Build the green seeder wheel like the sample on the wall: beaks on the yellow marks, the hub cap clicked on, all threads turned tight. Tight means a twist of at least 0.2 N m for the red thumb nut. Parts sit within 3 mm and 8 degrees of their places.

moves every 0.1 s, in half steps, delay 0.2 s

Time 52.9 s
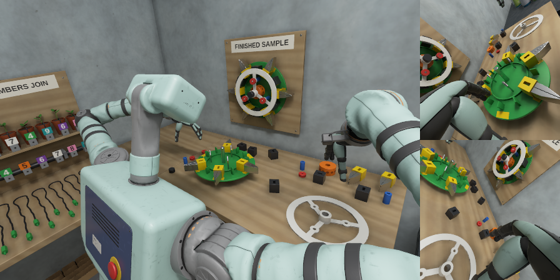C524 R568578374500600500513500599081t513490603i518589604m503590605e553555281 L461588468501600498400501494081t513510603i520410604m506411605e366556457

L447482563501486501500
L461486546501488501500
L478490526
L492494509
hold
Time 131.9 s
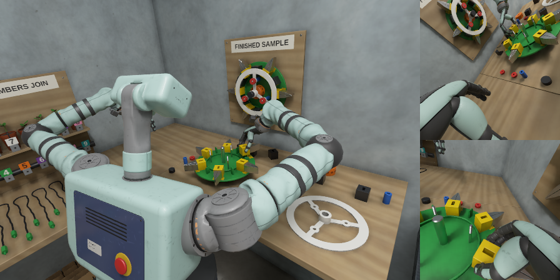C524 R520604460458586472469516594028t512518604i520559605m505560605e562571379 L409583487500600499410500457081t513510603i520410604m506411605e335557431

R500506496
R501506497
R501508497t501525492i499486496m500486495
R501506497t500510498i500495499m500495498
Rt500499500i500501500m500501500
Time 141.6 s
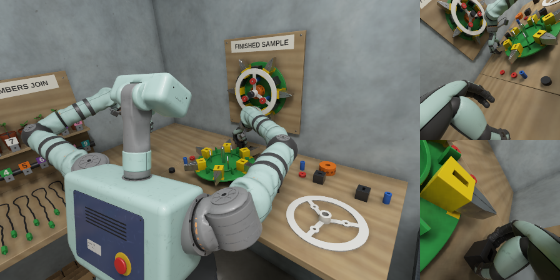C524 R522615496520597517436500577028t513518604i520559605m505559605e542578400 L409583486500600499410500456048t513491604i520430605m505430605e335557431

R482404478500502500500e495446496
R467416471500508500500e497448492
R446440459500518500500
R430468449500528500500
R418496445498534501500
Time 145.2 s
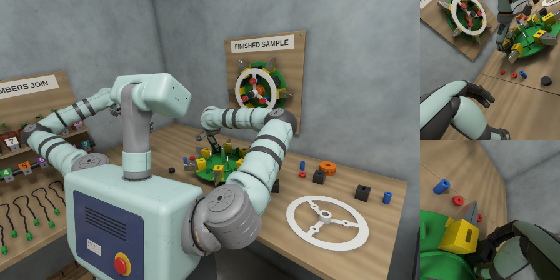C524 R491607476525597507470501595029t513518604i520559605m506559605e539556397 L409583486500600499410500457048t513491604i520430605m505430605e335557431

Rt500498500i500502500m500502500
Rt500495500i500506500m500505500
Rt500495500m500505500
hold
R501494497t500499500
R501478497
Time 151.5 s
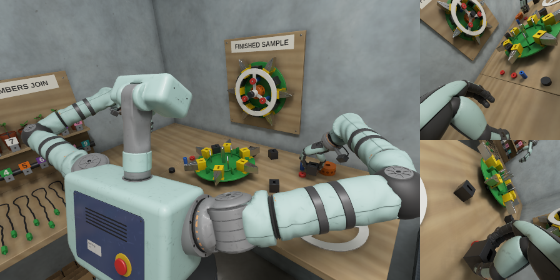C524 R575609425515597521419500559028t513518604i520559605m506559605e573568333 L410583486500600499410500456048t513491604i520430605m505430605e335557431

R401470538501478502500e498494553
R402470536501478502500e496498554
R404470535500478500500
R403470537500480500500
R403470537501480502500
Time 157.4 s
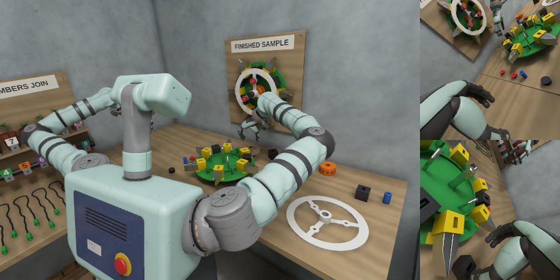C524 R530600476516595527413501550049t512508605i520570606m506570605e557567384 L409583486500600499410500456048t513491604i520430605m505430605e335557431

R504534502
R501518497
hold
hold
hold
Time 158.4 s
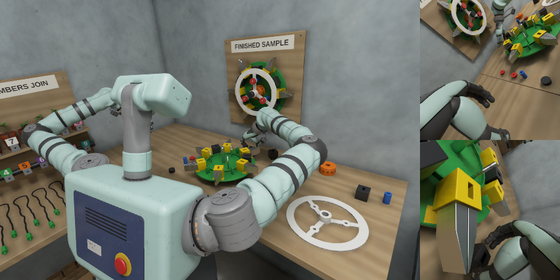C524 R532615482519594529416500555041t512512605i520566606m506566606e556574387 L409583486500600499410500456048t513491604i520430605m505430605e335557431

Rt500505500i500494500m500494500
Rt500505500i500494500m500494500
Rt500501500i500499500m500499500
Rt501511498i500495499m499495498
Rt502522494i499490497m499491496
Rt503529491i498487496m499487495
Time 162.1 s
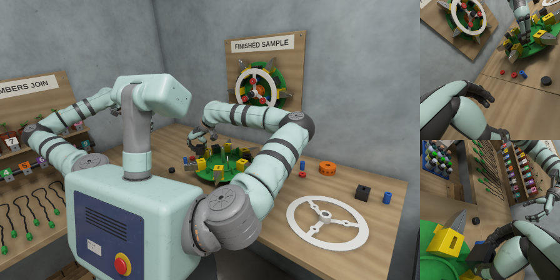C524 R474598456508594534403500523028t512518605i519558606m506558605e548558391 L409583486500600499410500457048t513491604i520430605m505430605e335557431

Rt504528490
hold
R503500498499500503500
R503504498
R501506497499502503500
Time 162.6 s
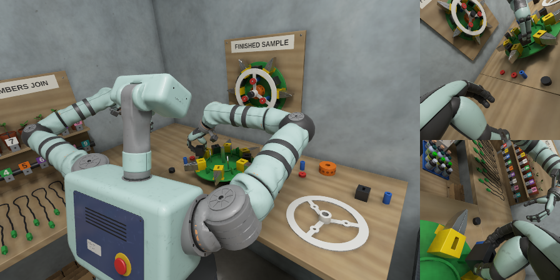C524 R474598456508594534403500522028t513518604i519558606m506559605e548558391 L409583486500600499410500456048t513491604i520430605m505430605e335557431

R501508497
R501508497498500501500
R501508497
R501506497
R501506497
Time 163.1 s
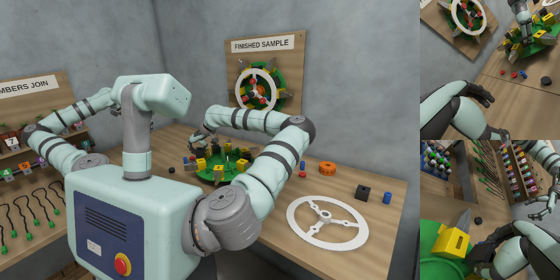C524 R474601456506594532403498523028t513518604i519558606m506559605e549560391 L409583486500600499410500456048t513491604i520430605m505430605e335557431

R501506497
R501508497
R501508497
R501508497
R501508494
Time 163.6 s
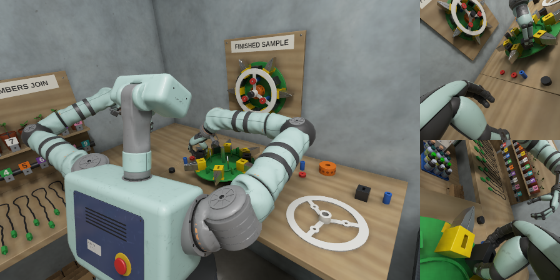C524 R474603456506594532403498523028t513518604i519558606m506559605e549561391 L409583486500600499410500456048t513491604i520430605m505430605e335557431

R501506494t502528491
R501506497
R501508497t501521494i499489497m499489496
R501504497t500507499i500496499m499496499
R501500497t500499500i500501500m500501500
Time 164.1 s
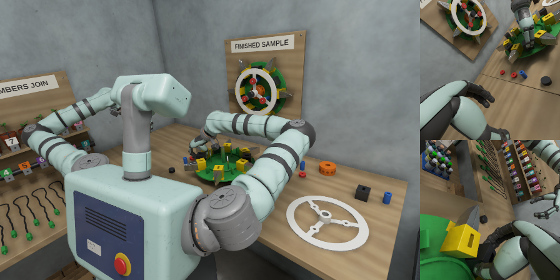C524 R474606456506594532403498523028t513518604i520559606m506559605e550563391 L409583486500600499410500456048t513491604i520430605m505430605e335557431

Ri500501500
Rt501499500i500502500m501502500
Rt501498500i500502500m500502500
Rt500495500i499505500m500505500
Rt500494500i500506500m499506500
Rt500497500
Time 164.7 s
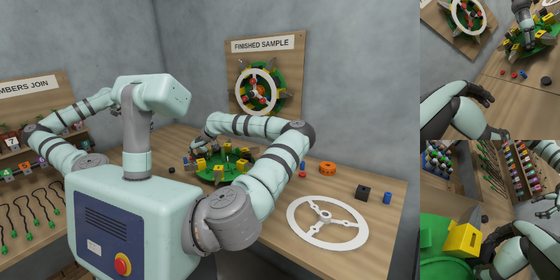C524 R474607456506594532403498523034t513515605i520561606m506561606e550564391 L409583486500600499410500457048t513491604i520430605m505430605e335557431

hold
R501494497t500501500
R501478497
R502458496t500498500i500502500m500502500
R506434494500504500500i500503500m500503500e496464490
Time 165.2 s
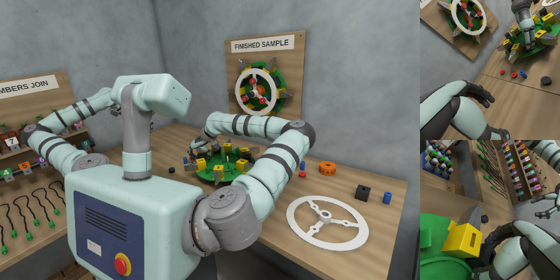C524 R474607456506594532403498523044t513511605i520567606m505567606e550563391 L409583486500600499410500457048t513491604i520430605m505430605e335557431

R512418490498510501500e497446481
R529432479496520498500e507450470
R543460471493530497500e515458460
R551482468492536498500e520468457
R554494469490538499500e521478458
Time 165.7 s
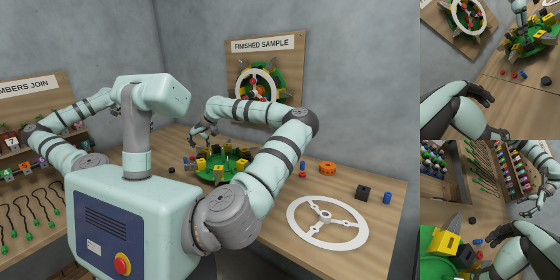C524 R477591454509595530405499531048t513509605i520570606m505570606e550552386 L409583486500600499410500457048t513491604i520430605m505430605e335557431

R552502467490538499500e518478458
R552502467490536499500
R552500467489536502500
R552500467489536502500
R552500467491536501500
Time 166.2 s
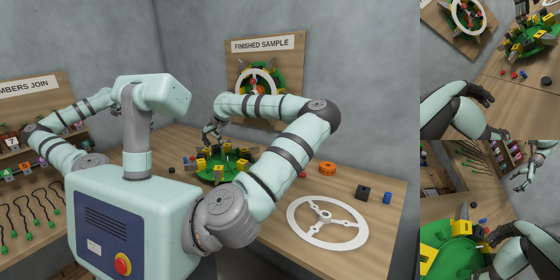C524 R492590445518597517422504562048t513509605i520570606m505570606e556545374 L409583486500600499410500457048t513491604i520430605m505430605e335557431

R554502469491536501500
R551502468490536504500
R552502467490536504500
R554500469490536504500
R554500469490536504500
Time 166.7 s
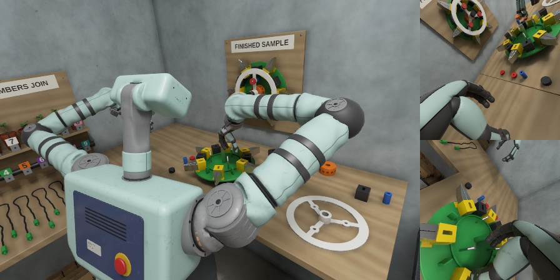C524 R506591436518598502447509585048t513509605i520570606m505570606e560542361 L409583486500600499410500457048t513491604i520430605m505430605e335557431

R554502466493536504500
R554500466493536504500
R552500467492536505500
R554502469493538507500e506500461
R555502468494536506500
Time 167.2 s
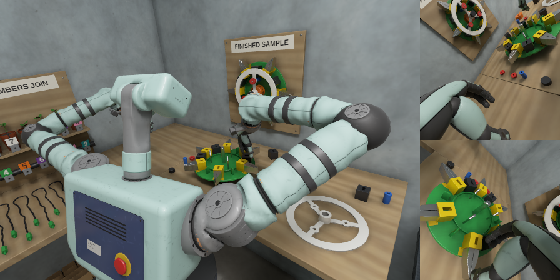C524 R521592427512599489479514597048t513509605i520570606m505570606e564542349 L409583486500600499410500457048t513491604i520430605m505430605e335557431

R554502466494536506500
R552514467495536508500
R549530469497534507500
R536554478498524504500
R519572488498512501500
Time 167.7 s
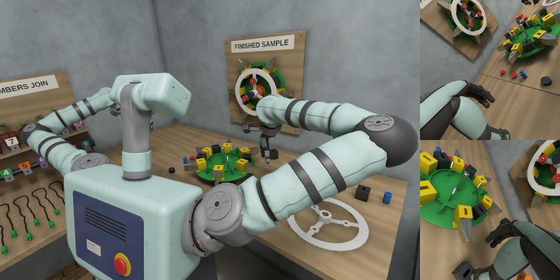C524 R536594419499598481512519597048t513509605i520570606m505570606e566545337 L409583486500600499410500457048t513491604i520430605m505430605e335557431

R506564494498504501500
R501544497
R499520498
hold
hold
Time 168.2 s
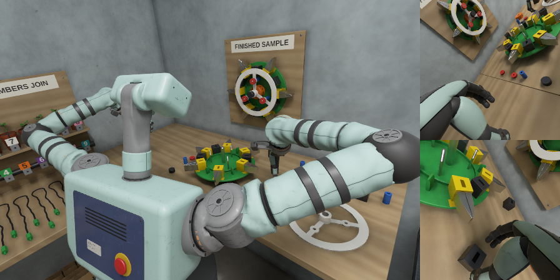C524 R541610416494598479523521595048t513509605i520570606m505570606e568550335 L410583486500600499410500457048t513491604i520430605m505430605e335557431

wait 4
R499498498
hold
hold
hold
R500512496502498499500t500505500i500496500m500495500
R498526494502496499500
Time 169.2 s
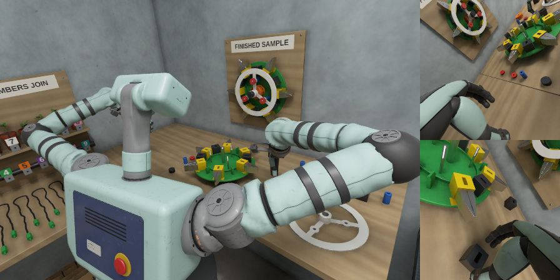C524 R541611416494598480523521595048t513509605i520570606m505570606e568550335 L409583486500600499410500456048t513491604i520430605m505430605e335557431

R500530496t500505500i500496500m500494500
R501526497t500504500i500495500m500494500
R498516497t500504500i500494500m500494500
Rt500504500i500494500m500494500
Rt500499500i500493500m500499500
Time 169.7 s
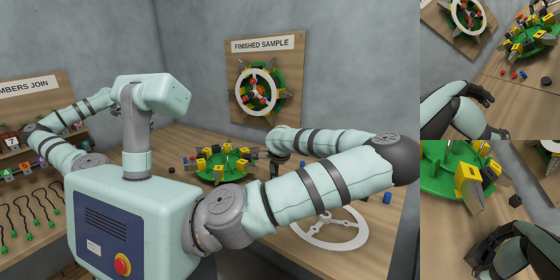C524 R541618415495598480522521595036t513515605i520564606m505562606e569553336 L410583486500600499410500456048t513491604i520430605m505430605e335557431

Rt500502499i500498499m500498499
Rt501513498i499495499m500494498
Rt502524494i499491497m500490496
Rt502529491i499487496m499487495
Rt502527491
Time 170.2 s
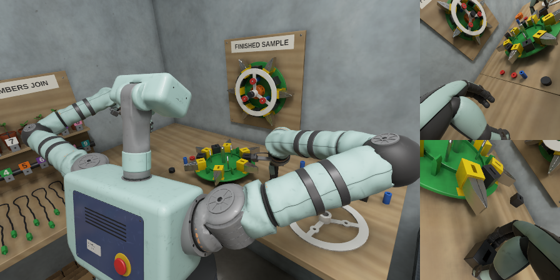C524 R540618415495598480522521595032t513515604i520560606m505559605e569553336 L409583486500600499410500456048t513491604i520430605m505430605e335557431

Ri498486496m499486495
hold
R501494497
R501478497
R500458500
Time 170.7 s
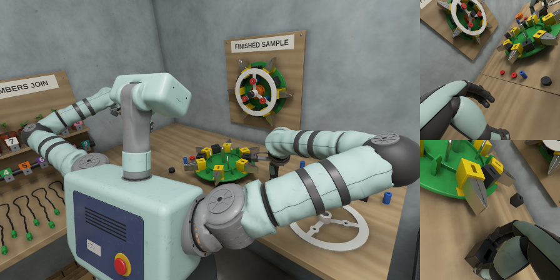C524 R540618415495598480522520595029t513518604i520559605m505559605e569553336 L409583486500600499410500457048t513491604i520430605m505430605e335557431

R500434500
R496416498e486472497
R483410503499504498500
R464418511500510500500
R437444521500516500500
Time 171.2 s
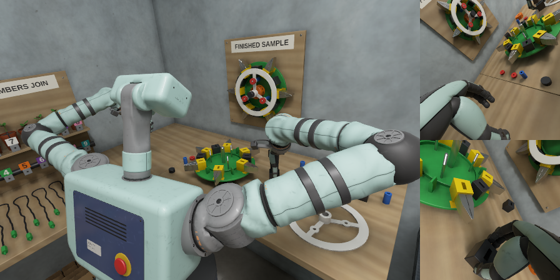C524 R540605415495598480522520595029t513518604i519559605m505559605e567549334 L410583486500600499410500457048t513491604i520430605m505430605e335557431

R414472525500522500500
R403488530500524500500
R402498531500524500500
R402500531500526500500e437446587
R403500530501526502500e425448583
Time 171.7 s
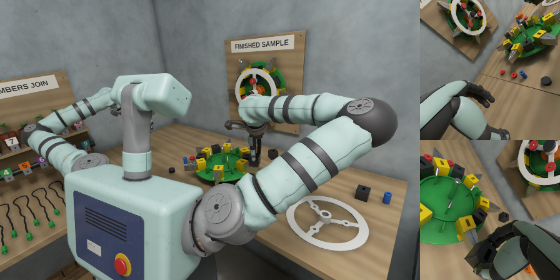C524 R522593422493598481537521590029t513518604i519559605m505559605e560537348 L409583486500600499410500456048t513491604i520430605m505430605e335557431

R403500530501526502500
R405500529501524502500
R408502527501524502500
R416504524503522501500e423490562
R446514515503514501500e458510550
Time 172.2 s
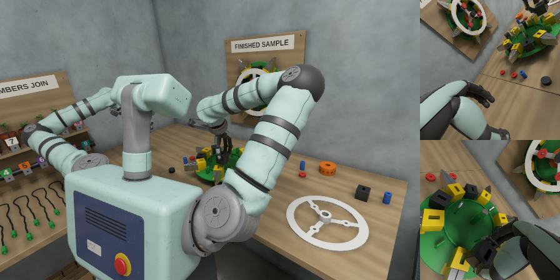C524 R492594432488598483560521577029t513518604i519559605m505559605e533522374 L409583486500600499410500456048t513491604i520430605m505430605e335557431

R477524505501506502500e486518535
R496514500
R501502497
hold
hold
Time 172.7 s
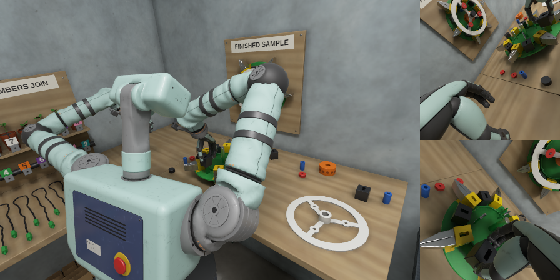C524 R482598435486598485567520571029t513518604i519559605m505559605e527523381 L409583486500600499410500456048t513491604i520430605m505430605e335557431

R501498497
R502502496503498498500
R502504496504498495500
R500506496506498494500t501526492
R498508494506496494500
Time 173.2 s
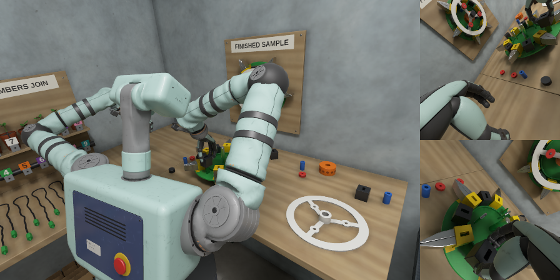C524 R482599435488598486566519572029t513518604i519559605m505559605e527523381 L409583486500600499410500456048t513491604i520430605m505430605e335557431

R500506496
R501506497
R501508497
R501508497
R501508497
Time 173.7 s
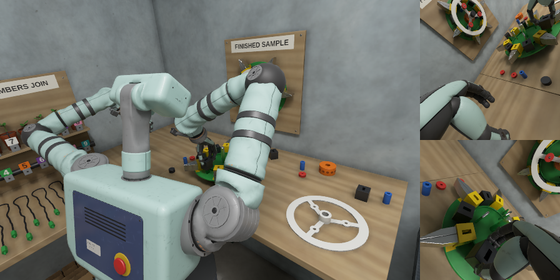C524 R482601435491599488566515574029t512518604i519559605m505559605e526523382 L409583486500600499410500456048t513491604i520430605m505430605e335557431

R501506497
R502506496
R502508496
R501508497
R501508497
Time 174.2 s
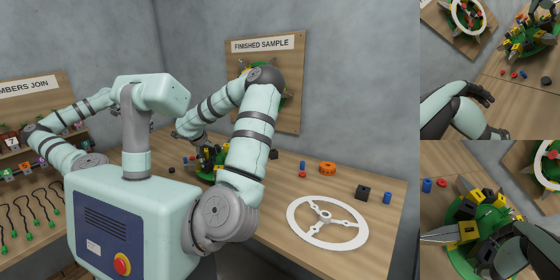C524 R482604435491599488566515574029t512518604i519559605m505559605e526524383 L409583486500600499410500457048t513491604i520430605m505430605e335557431

R501506497
R501506497t501520495i499489498m500489497
R501504497t500507499i500496499m500496499
Rt500499500i500501500m500501500
Rt500499500i500502500
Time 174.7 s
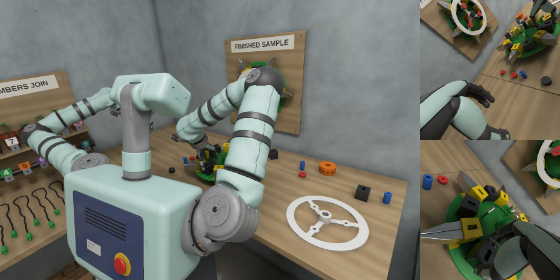C524 R482607435491599488566515574029t512518604i519559605m505559605e525525385 L409583486500600499410500456048t513491604i520430605m505430605e335557431

R501500497t500499500i500502500m500502500
Rt500498500i500502500m500502500
Rt500495500i500505500m500506500
R501496497t501495500i500505500
Rt501497500
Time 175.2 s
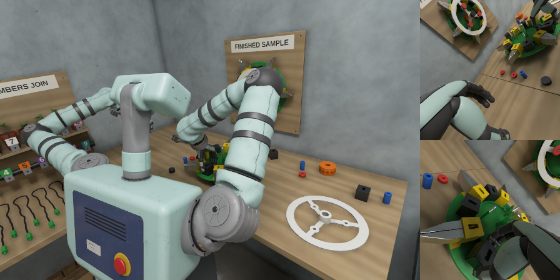C524 R482607435491599488566515574035t512515604i520562605m505562606e525526385 L409583486500600499410500456048t513491604i520430605m505430605e335557431

Rt501500500
R501496494
hold
hold
hold
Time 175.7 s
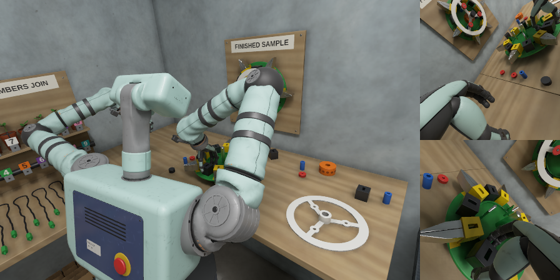C524 R482607435491599488566515574043t513511604i520567605m505567606e526525385 L409583486500600499410500457048t513491604i520430605m505430605e335557431

R501478497
R502456496t500498500i500503500m500503500
R510436494t500497500
R522424491503500501500
R554440480504500502500
R582470469507502503500
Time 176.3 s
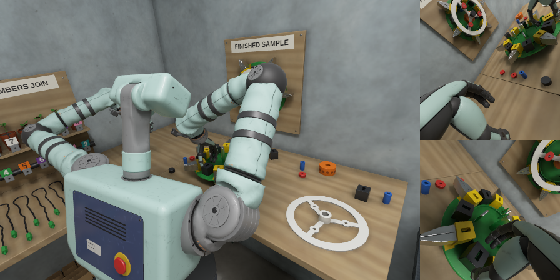C524 R483599434491599489566515574046t513510604i520569605m505569606e527522380 L409583486500600499410500457048t513491604i520430605m505430605e335557431

R597496467508502505500
R599510466507500503500
R600514463507500503500
R598514464508502502500
R598516464508502502500
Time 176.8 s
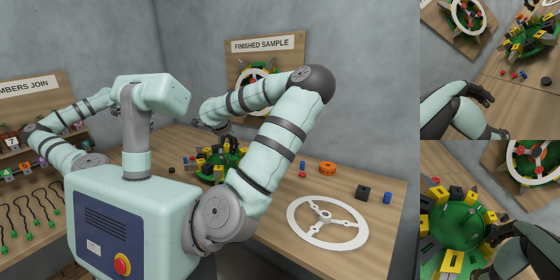C524 R504592428487599495566512575048t513509604i520570605m505570605e546525362 L410583486500600499410500457048t513491604i520430605m505430605e335557431

R598516464507502503500
R599516466507502503500
R599516466508502502500
R600516463508502502500
R600514463507500503500
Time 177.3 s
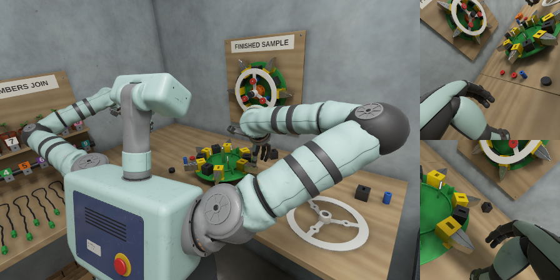C524 R531597419484599502566509575048t513509604i520570605m505570605e564541338 L409583486500600499410500457048t513491604i520430605m505430605e335557431

R599514466507500503500
R597514467508502502500
R596516465508502502500
R598516464507502503500
R599514466507502503500
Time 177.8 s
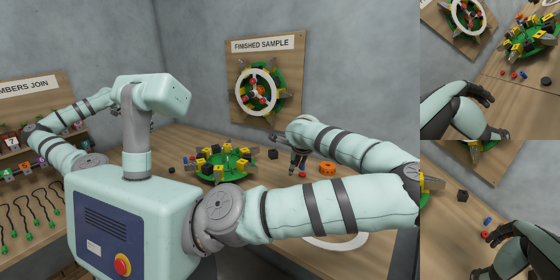C524 R562603409480597511567505574048t513509604i520570605m505570605e565558311 L410583486500600499410500457048t513491604i520430605m505430605e335557431

R597514467508500502500
R596514465508500502500e494518480
R596514465508502502500
R593514467508502502500
R587514469507502503500
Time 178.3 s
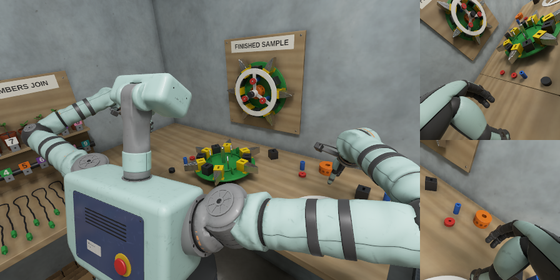C524 R586607401477596517567503574048t513509604i520570605m505570605e563562303 L410583486500600499410500457048t513491604i520430605m505430605e335557431

R565508476506500501500
R542504483
R519500493502500499500
hold
hold
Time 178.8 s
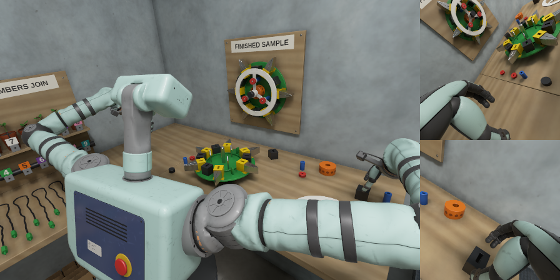C524 R607611394474594523567500574048t513509604i520570605m505570605e564563304 L410583486500600499410500457048t513491604i520430605m505430605e335558431

hold
hold
R496498500
hold
hold
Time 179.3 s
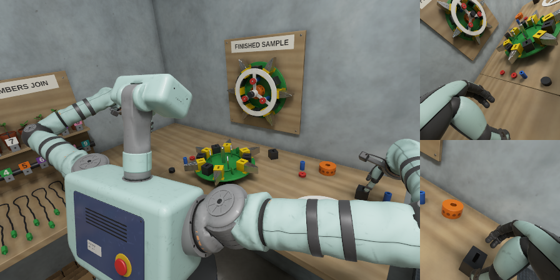C524 R607611394474594523567500574048t513509604i520570605m505570605e564562304 L410583486500600499410500456048t513491604i520430605m505430605e335558431

R497496499
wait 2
R497512499t500506500i500495500m500495500
R498526501
R498530501i500495500m500495500
R497526499t500504500i500495500m500495500
